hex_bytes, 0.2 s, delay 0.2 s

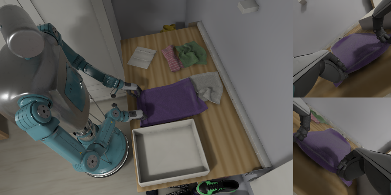R -152 1105 562, 17 97 16, 97 -20 16, 3, tips 15 39 123, 21 57 125, 4 58 124. L -184 1106 731, 22 97 -8, -96 20 -19, 5, tips 15 -38 124, 21 -58 125, 4 -58 125. Base. Camera 1915, -9 84 54, 99 11 0

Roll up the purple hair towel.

80680F7FA8267F6805C2F7FA7EE7FD8018187FA7FE8277FD7FD7EA7F47D880B7F7C967FF8008078027F58028027EA804800800800
